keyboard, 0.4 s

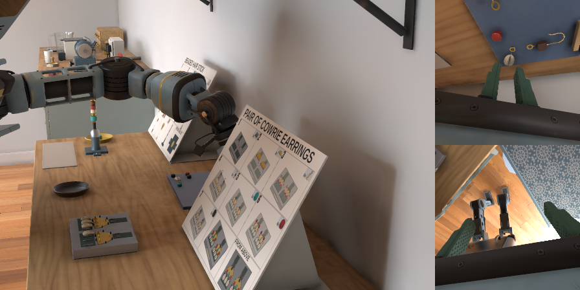R -459 278 1005, 0 100 0, -25 0 -97, 110. L 75 492 1460, 40 91 -13, 31 0 95, 23. Base. Camera 530, 0 26 97, 100 2 0

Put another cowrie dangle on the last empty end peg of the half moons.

L> f11
